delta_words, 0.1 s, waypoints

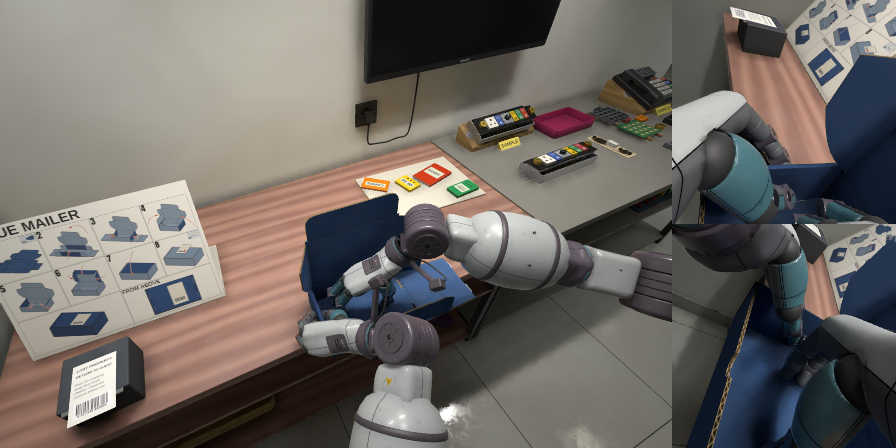R 40 674 426, -1 100 7, -99 0 -12, 79, tips 22 7 153, 29 106 154, 6 108 154. L -62 656 384, -20 66 72, 92 -13 37, 7, tips 18 -43 153, 29 -69 153, 6 -72 153. Base. Camera 697, -3 69 72, 100 4 0

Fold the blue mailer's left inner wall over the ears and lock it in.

R right 2 down 13 tipright 2 open 1t500500500i501505501m500499500 L up 8 tipaway 1 tipright 1 close 6t512469487i500517492m501510497 B500500500
